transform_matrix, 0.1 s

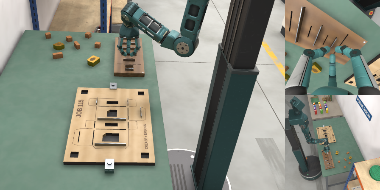R 331 -188 71, 0 0 -100, 1 100 0, 17, tips 0 -16 153, 15 8 152, -14 8 152. Base. Camera 375 1215 853, -7 -80 -59, -100 4 6
matrix: -1.000 0.007 0.001 0.331 0.007 1.000 -0.001 -0.188 -0.001 -0.001 -1.000 0.071; gripper: 0.017; thumb: 0.000 -0.016 0.153; index: 0.015 0.008 0.152; middle: -0.014 0.008 0.152
base: 0.000 0.000 0.000

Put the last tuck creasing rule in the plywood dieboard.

matrix: -1.000 0.006 0.001 0.331 0.006 1.000 -0.001 -0.188 -0.001 -0.001 -1.000 0.068; thumb: 0.000 -0.017 0.153; index: 0.014 0.008 0.153
